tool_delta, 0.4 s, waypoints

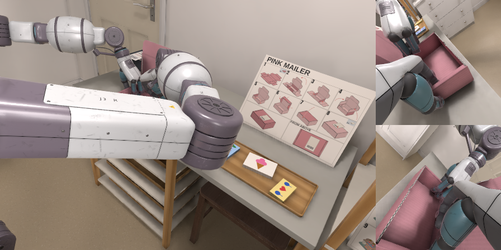R -88 565 926, 19 96 23, -73 -2 68, 53, tips 25 -36 142, 28 39 122, 7 36 107. L -207 608 1008, -2 100 6, -78 -6 62, 6, tips 20 -45 153, 30 -71 154, 6 -72 153. Base. Camera 641, 5 60 80, 100 -9 0

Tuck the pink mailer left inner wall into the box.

R537538459499501498501t500500501i500499497m500501497 L501500500500500500495t502494499i500505498m500500501 B500500500
